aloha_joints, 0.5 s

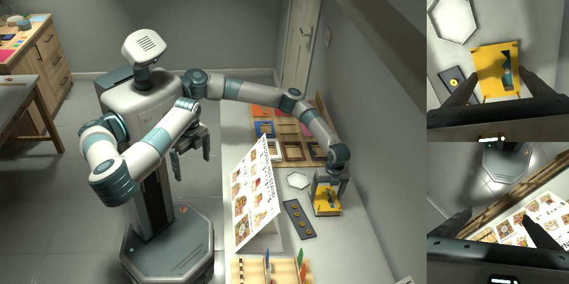R joints 113 22 -82 132 -64 88 -69, 359 -45 336, 0 0 -100, 0 100 0, 128. L joints 73 47 -79 74 79 -85 -17, 694 407 50, 0 0 -100, 69 72 0, 104. Torso joints 739. Base. Camera 1036 -586 1227, -54 52 -67, 71 71 -3
[1.270, 0.812, -1.379, 1.291, 1.378, -1.481, -0.300, 0.81, 1.966, 0.387, -1.437, 2.305, -1.113, 1.532, -1.208, 1.00, 0.739, 0.000, 0.000, 0.000]

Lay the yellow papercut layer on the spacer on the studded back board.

[1.251, 0.805, -1.381, 1.274, 1.369, -1.460, -0.308, 0.78, 1.966, 0.387, -1.437, 2.305, -1.113, 1.532, -1.208, 1.00, 0.739, 0.000, 0.000, 0.000]
